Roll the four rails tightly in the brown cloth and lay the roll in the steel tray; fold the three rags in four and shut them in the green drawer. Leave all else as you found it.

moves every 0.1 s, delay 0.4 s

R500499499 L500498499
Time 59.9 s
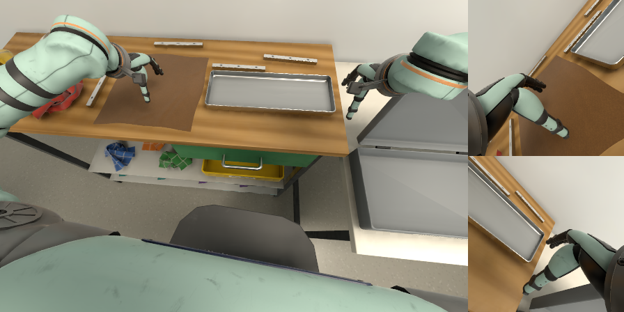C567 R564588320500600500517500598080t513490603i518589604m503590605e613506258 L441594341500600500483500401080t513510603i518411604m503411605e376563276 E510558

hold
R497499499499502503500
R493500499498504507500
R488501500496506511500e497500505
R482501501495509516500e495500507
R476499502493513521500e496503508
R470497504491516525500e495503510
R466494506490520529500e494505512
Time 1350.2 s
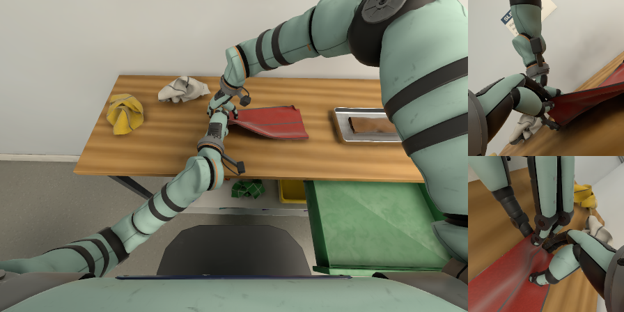C561 R492618346527596499404527506055t512506604i518573605m503573605e546529306 L493605332516570569498571429000t514463602i517451605m503453604e426619249 E500555

R497501495 L502494495
R501500492 L502494495
R502499491 L502495495
R502500492 L501495495
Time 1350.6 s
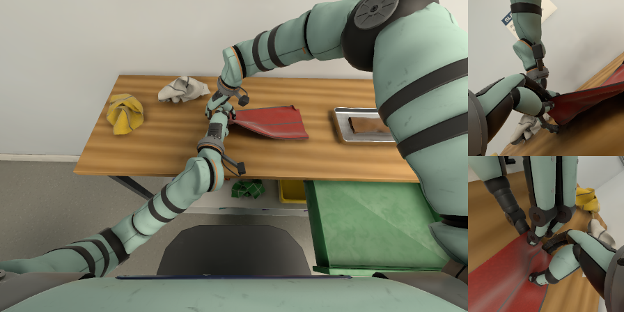C561 R490619346527596500404527500053t513506604i518572605m503572605e545531306 L493604331516570569497571429000t514463602i517451605m503453604e426619249 E500555

R501500494
hold
hold
hold
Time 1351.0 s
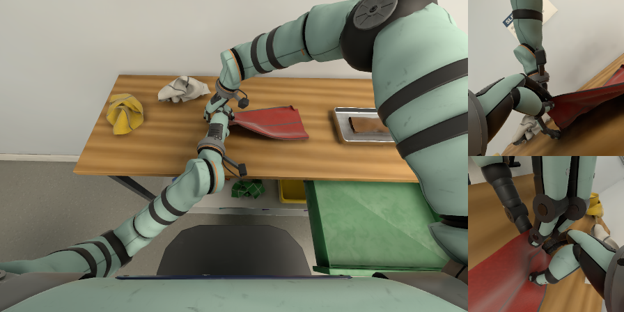C561 R489620343527596501404527497053t513506604i518572605m503572605e545530306 L493602329516570569497571429000t514463602i517451605m503453604e428620248 E500555

R504498499t500501500i500499500m500499500
R507498498
R507498498t500507500i500496500m500498500
R507498499t500513500i499492500m500496500
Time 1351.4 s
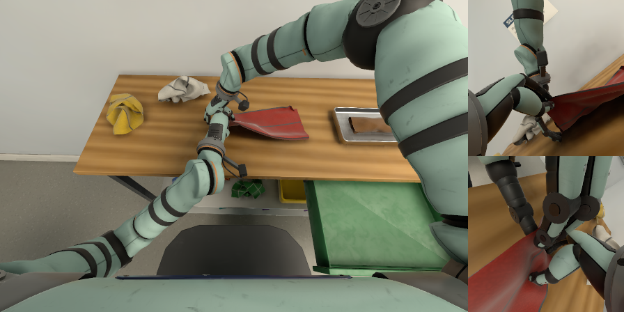C561 R489620342527596501404527497053t513506604i518572605m503572605e545530306 L493602329516570569498571429000t514463602i517451605m503453604e428620247 E500555

R507499499t501517498i499489499m500494499
R507499498
R508498498t500504500i500498500m500498500
R507498499t499495501i500502500m500499500
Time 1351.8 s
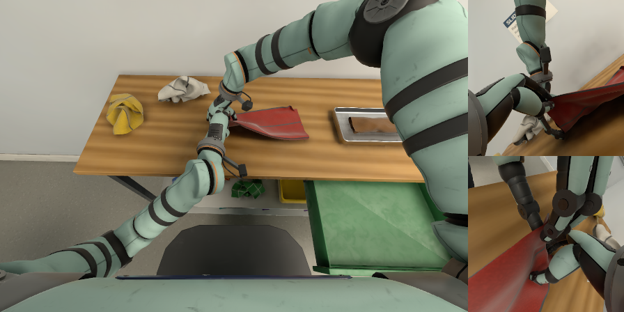C561 R492620342527596501404527497044t513512604i518568605m503570605e547529306 L493602329516570569497571429000t514463602i517451605m503453604e428620248 E500555

R503498499t499491502i501504501m500499501
R499497498t499496501i501499501m500498501
R498496499m500496501
R497496499t500506499m500499499
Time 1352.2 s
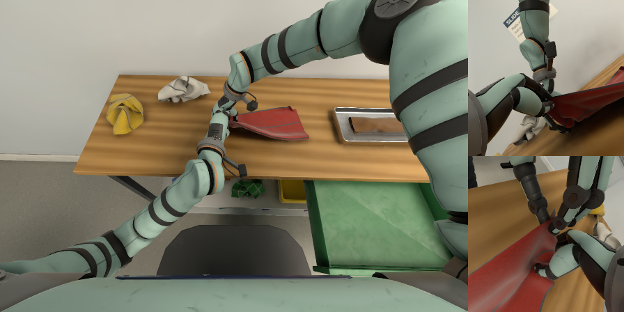C561 R495620342526596501404527497029t513522603i517561605m503566605e550528306 L493602329516570569497571429000t514463602i517451605m503453604e428620248 E500555

R497496498t501513498i499493499m500496499
R497496498t500501500i500497500m500497500
R497497499t500502501i500495500m500492501
R496497499t500500501i500496500
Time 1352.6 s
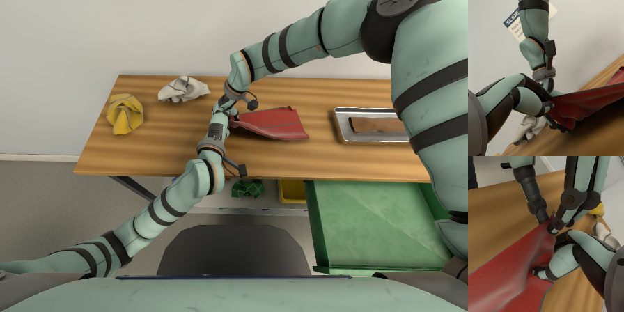C561 R494619342527596501404527497032t512517604i518561606m503563606e549528306 L493602329516570569498571429000t514463602i517451605m503453604e428620248 E500555

R497498499i500495500m500495500
R498498499t500504500i500495500m500494499
R498498498t500504500i500495500m500494499
R498498498t500504500i500495500m500494500
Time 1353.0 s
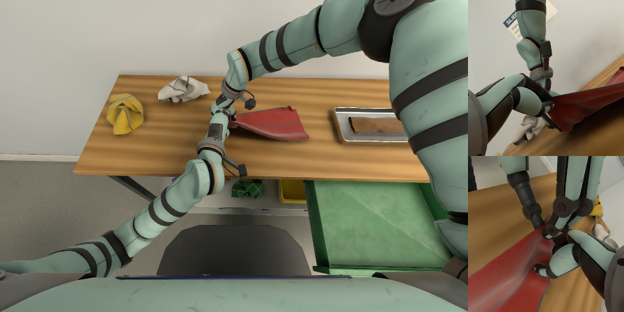C561 R493618342527596501404527497020t513523604i518555605m503556606e548527306 L493602329516570569498571429000t514463602i517451605m503453604e428620248 E500555

Rt500504500i500495500m500495500
R499498499t500505500i500495500m500495500
Rt500505500i500494500m500495500
Rt500505500i500494499m500495500
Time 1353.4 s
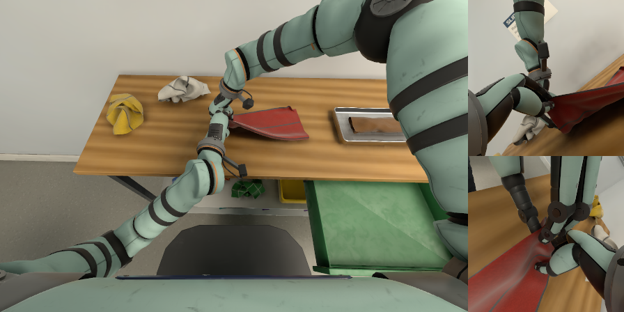C561 R491618341527596501404527497010t513527605i518549605m503550605e547527305 L493602329516570569498571429000t514463602i517451605m503453604e428620247 E500555

Rt500506500i500493499m500494500
Rt500505499i500493498m500493499
Rt500507498i499497499m500497498
Rt501512497i499494498m500496498
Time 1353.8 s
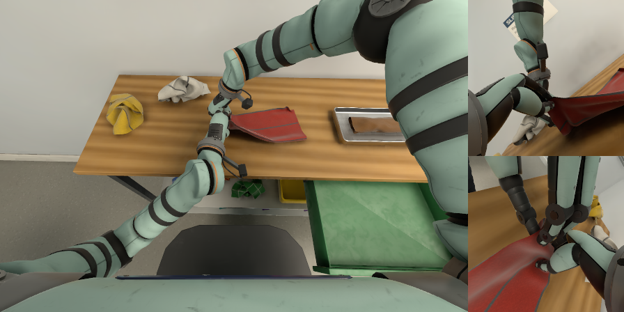C561 R491618341527596501404527497003t513530605i518545606m503546606e547527305 L493602329516570569498571429000t514463602i517451605m503453604e428620248 E500555

Rt501517495i498491497m501495497
Rt502522492i498488494m501492496
R501496499t502523491i498487494
R501492500
R500490500
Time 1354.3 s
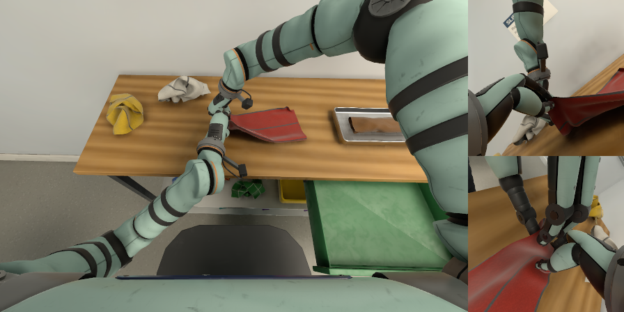C561 R491618341527596501404527497000t512530606i518542606m503543606e547527305 L493602329516570569498571429000t514463602i517451605m503453604e428620248 E500555

R500489500
R500489501
R501490501
R501490501
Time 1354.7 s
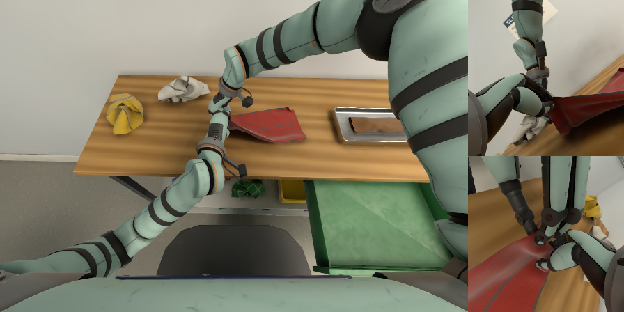C561 R491616342527596501404527497000t513531606i521542606m503543606e547526305 L493602329516570569498571429000t514463602i517451605m503453604e428620247 E500555

R500489500
R500492500
hold
hold
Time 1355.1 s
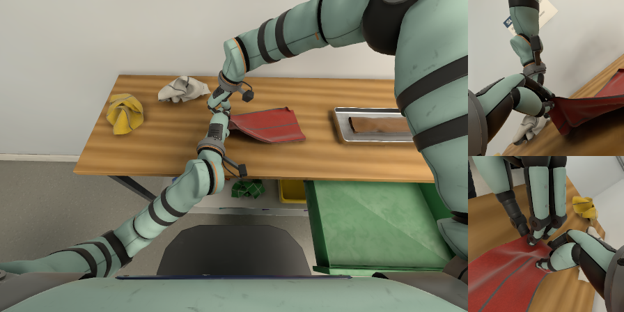C561 R491613343527596501404527497000t512531606i522542605m503543606e548524305 L493602329516570569498571429000t514463602i517451605m503453604e428620247 E500555

hold
R500503498
R500508498
R500510498
R500510499i495488495
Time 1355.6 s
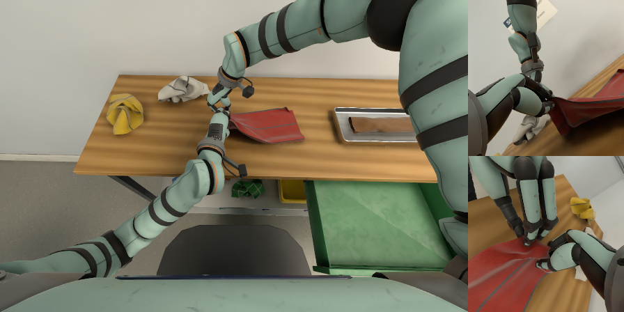C561 R491610343527596501404527497000t512531606i522542605m503543606e548523304 L493602329516570569498571429000t514463602i517451605m503453604e428620247 E500555

R500506499t502516494i495492496m500496497
R500501499t501510497i496497498m500498498
R499499499t502497499i498506500m500506499
R499499499t503500499i499504500m501502499
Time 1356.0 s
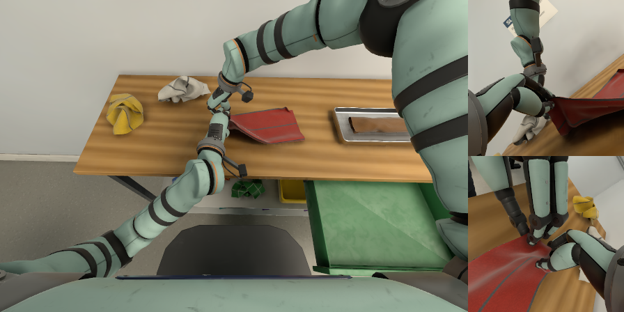C561 R491614343527596501404527497000t512531606i522542605m503543606e547525305 L493602329516570569498571429000t514463602i517451605m503453604e428620248 E500555

R496499500498500500500t503494500i499509500m501508500
R493500500495500500500t501497500i499505500m500503500
R492500501494501500500t500493500i500508500m500507500
R492500501494501500500t500497500i500503500m500502500
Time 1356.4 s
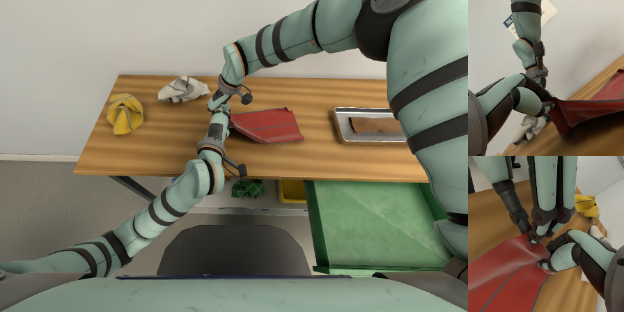C561 R491616343527596501404527497001t512532604i519545605m503546605e546527305 L493602329516570569498571429000t514463603i517451605m503453604e428620248 E500555

R492499500495501500500t500493500i500507500m500507500
R493499499495501500500t500497500i500502500m500503500 L501498498501500500500
R496500498494501500500t500493500i500507500m500507500 L501499499504500499500
R499502495494501500500t500498500i500502500m500502500 L500501499507500499500
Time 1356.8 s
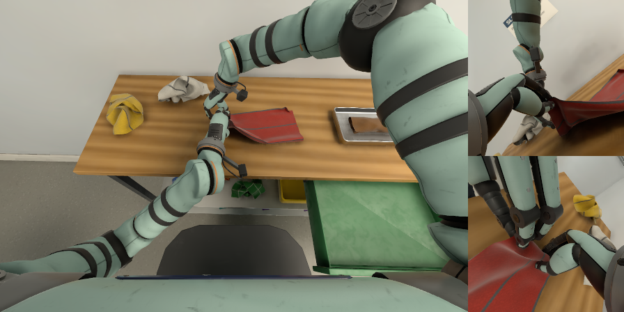C561 R487616343527596493404526495013t513527604i518552605m504552605e543532305 L493602329516570569498571429000t514463602i517451605m503453604e428620247 E500555

R501503495494501499500t500493500i500507500m500507500 L500502499509500500500
R502503494493501499500t500498500i500502500m500502500 L501502498509500500500
R502503494493502500500t500493500i500507500m500507500 L501502499508500500500
R502503494494502500500t500498500i500502500m500502500 L500502499509500500500
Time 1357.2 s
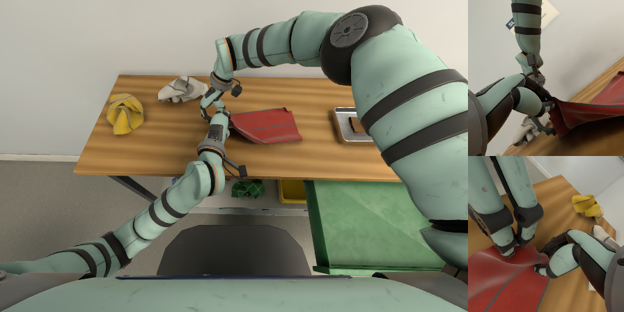C561 R485617343527595485404526494023t513522604i518557605m504557605e540536305 L494602329516567572498573432000t514463602i517451605m503453604e427620247 E500555

R502503494494501499500t500493500i500507500m500507500 L500502499509500500500
R502502495494501499500t500492500i500507500m500507500 L501502499508500500500
R501501497
R501500497499500500500 L501499499502500500500e501500497
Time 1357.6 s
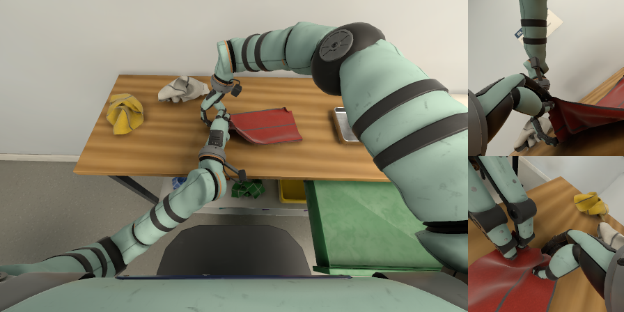C561 R486619341527593474404526494033t513517604i518563605m503563605e538540305 L494603329516557580498582442000t514463603i517451605m503453604e425620244 E500555

Le501500498
Rm500502500
hold
hold
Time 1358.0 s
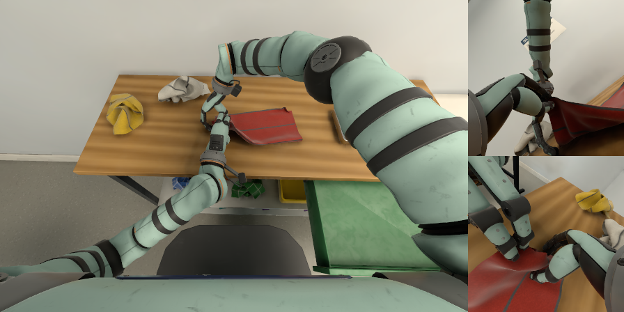C561 R486620339527591468404527493047t512509604i518570605m503569605e537544305 L494604329516550585498587450000t514463603i517451605m503453604e424620242 E500555

R501498498502495500500t500499500i500502500m500504500
R501498496504490501500t500498500m500505501
R501498495504488501500t500497500i500503500m500505501
R501498495504488501500m500505501
R501498496504488501500t500497500i500502500m500505500
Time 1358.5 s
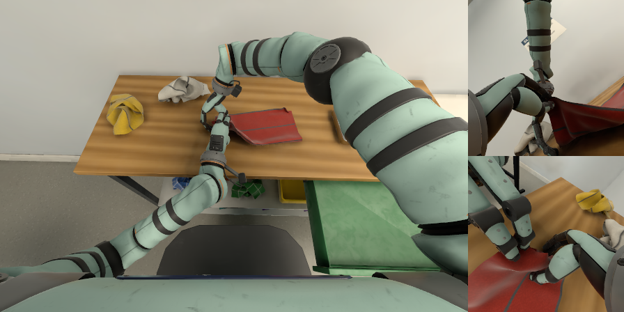C561 R486620339527591468404527493049t513508604i518570605m504570605e537545305 L494604329516549586498587450000t514463603i517451605m503453604e425621242 E500555

R502499496504489501500t500498500m500505500
R505499496503493500500i500501500
R510499497
R512499498
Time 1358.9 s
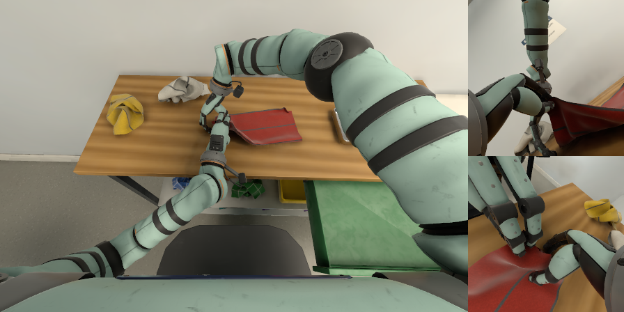C561 R486620338531593480406526477055t513506604i518573605m503574605e536542305 L494604329516549586499587450000t514463603i517451605m503453604e425621242 E500555

R512499499
R513499499m500499500
R512499499m500498500
R512499499m500497500
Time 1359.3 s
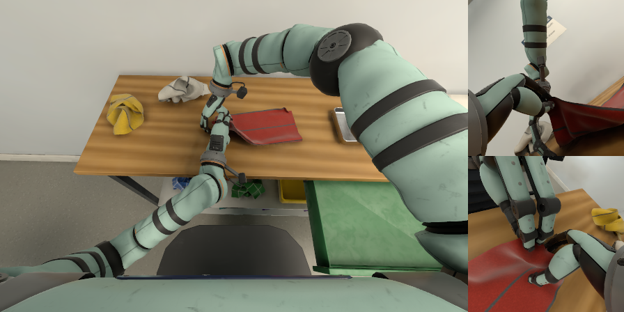C561 R489620338532594486408526470059t512504604i518574605m503578605e540540306 L494604329516549586499587450000t514463603i517451605m503453604e425621242 E500555

R511499498
Rm500498501
Rm500498501
R501499499
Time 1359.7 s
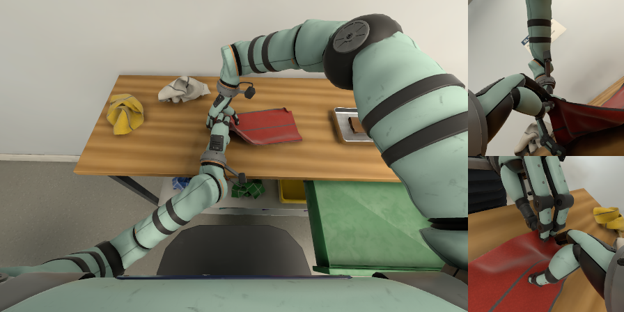C561 R493620338532594486408526470059t512504604i518574605m504578605e543538306 L494604329516549586499587450000t514463603i517451605m503453604e425621242 E500555

R501499499
R501498499t500501500i500499500m500499500
R500496500t500505500i500496500m500498499
R498493502t501510500i500493500m500497499
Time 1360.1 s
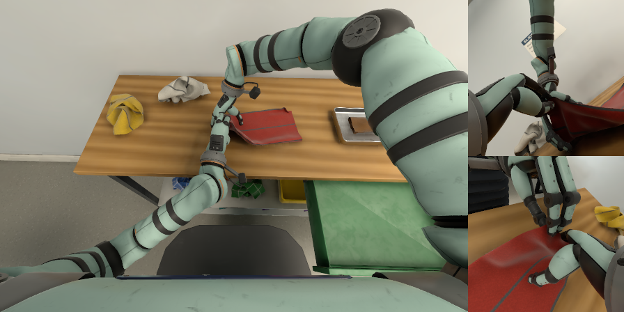C561 R496620337532594486408527470058t512504604i518574605m504575606e545537307 L494604329516549586499587450000t514463603i517451605m503453604e425621242 E500555

R497492503t501516499i499489500m500495499
R496492502t500502500i500498500m500499500
R496493501t500505500i500495500m500495500
R496494500t499499500i500499500
R495495499t500503500i500496500m500495500
